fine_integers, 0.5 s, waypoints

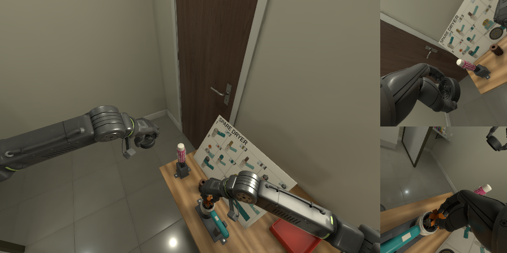R 369 -70 154, -2 1 -100, 49 87 0, 10, tips 13 27 104, 20 49 105, 5 50 105, -8 35 48, -19 34 44. L 501 160 342, 24 23 -94, -69 73 0, 52, tips 14 -7 104, 20 -71 106, 5 -71 105, -8 -36 47, -18 -35 42. Base. Camera 136 1 759, 72 0 -69, 1 -100 0
36896,-6970,15363,-7976,-30204,-26,985,1316,2697,10446,1967,4932,10508,521,4952,10521,-824,3544,4840,-1857,3411,4419,50129,16023,34201,-10435,26246,1755,5223,1412,-660,10443,1996,-7147,10553,533,-7140,10532,-847,-3587,4721,-1814,-3515,4235,0,0,0

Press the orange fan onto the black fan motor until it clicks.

36831,-7037,13905,-7975,-30210,-34,0,1391,3332,10270,1901,4598,10401,509,4736,10412,-827,3548,4839,-1806,3491,4355,50119,16014,34209,-10434,26245,1757,3761,1413,-2660,10243,1916,-6216,10449,518,-6111,10315,-857,-3608,4720,-1782,-3517,4222,-5,-19,2
